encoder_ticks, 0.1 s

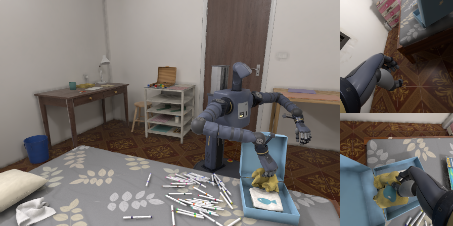R joints 76 72 -86 112 82 -60 54, 468 -272 158, -34 35 -88, 92 -6 -38, 0, tips 24 53 120, 21 65 127, 4 49 121, -12 52 122, -28 54 109. L joints 48 85 -62 128 76 -39 4, 431 271 177, 6 -6 -100, -77 64 -9, 34, tips 15 -23 124, 21 -71 125, 4 -72 125, -13 -72 122, -28 -74 109. Torso joints 372. Base. Camera 932 -1333 791, -75 60 -28, 62 78 0
2908,2865,1064,3324,2975,1362,2664,0,24,53,120,21,65,127,4,49,121,-12,52,122,-28,54,109,2598,3018,1338,3501,2918,1603,2096,34,15,-23,124,21,-71,125,4,-72,125,-13,-72,122,-28,-74,109,372,0,0,2048

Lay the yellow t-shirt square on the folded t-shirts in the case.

2904,2864,1064,3314,2976,1367,2660,0,21,80,101,20,34,113,4,46,119,-13,52,122,-28,54,109,2598,3018,1338,3501,2918,1603,2096,33,15,-23,124,21,-71,125,4,-72,125,-13,-72,122,-28,-74,109,372,0,0,2048
